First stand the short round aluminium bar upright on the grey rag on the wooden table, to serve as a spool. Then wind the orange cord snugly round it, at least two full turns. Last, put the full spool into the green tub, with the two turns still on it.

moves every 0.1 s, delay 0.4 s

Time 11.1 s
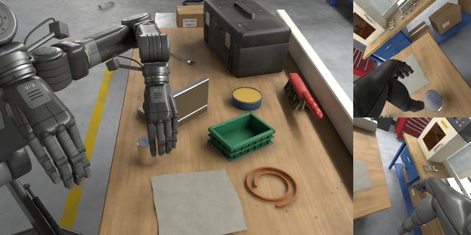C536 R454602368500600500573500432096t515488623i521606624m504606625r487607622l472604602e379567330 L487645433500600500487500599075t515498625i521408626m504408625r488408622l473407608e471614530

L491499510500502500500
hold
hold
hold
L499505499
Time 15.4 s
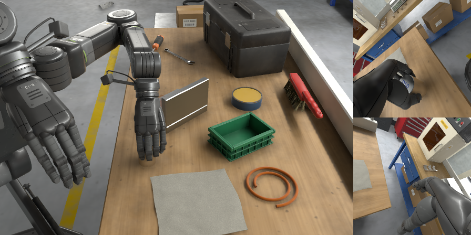C536 R454602368500600500573500432096t515488623i521606624m504606625r487607622l472604602e379567330 L480660441500600500491500600040t516481624i521427625m504425625r487433621l472431609e457615539

L519490472500493500500
L524495465500492499500
L526498462500491499500
L527497461500491499500
L527497461500491500500
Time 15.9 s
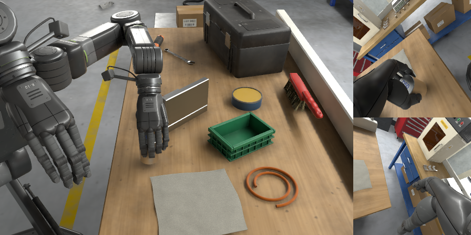C536 R454602368500600500573500432096t515488623i521606624m504606625r487607622l472604602e379567330 L482655438500600500488500599040t516481624i521427625m504425625r487433621l472431609e462614536

L526497462500491500500
L526497463500491499500t501461487m501514496r501503500e527498463
L524498466500492499500
L518503474499494499500
L510510484499496499500
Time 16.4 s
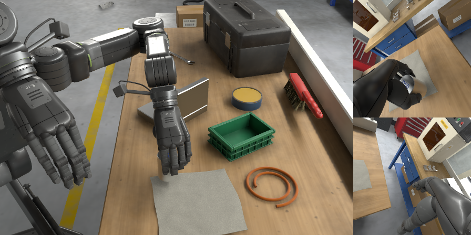C536 R454602368500600500573500432096t515488623i521606624m504606625r487607622l472604602e379567330 L496655420499600500474500597040t516481624i521427625m504425625r487433621l472431609e481614520

L503513494
L500510499
L499505500
hold
hold
